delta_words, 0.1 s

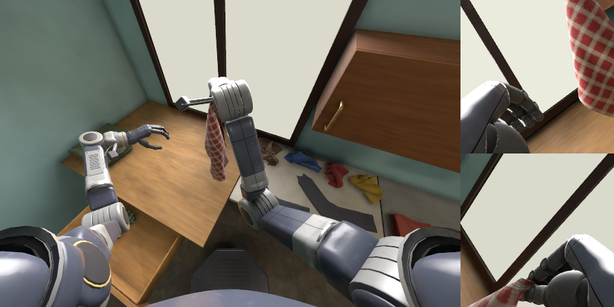R -47 310 455, -9 89 44, -16 -45 88, 0, tips 16 42 126, 23 52 126, 4 52 128, -13 47 121, -28 49 110. L -305 518 469, 54 81 23, -60 56 -57, 42, tips 15 -19 124, 21 -75 125, 4 -75 125, -12 -76 121, -28 -78 109. Base. Head 0 52. Camera 1528, 0 79 61, 100 0 0

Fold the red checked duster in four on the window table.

R up 2 ccw 7t504542478i495476488m501484491r500500500l500500500 L right 1 down 2 away 1 tipnear 1 cw 2 tipright 1 close 1t500500500i500500500m500500500r500500500
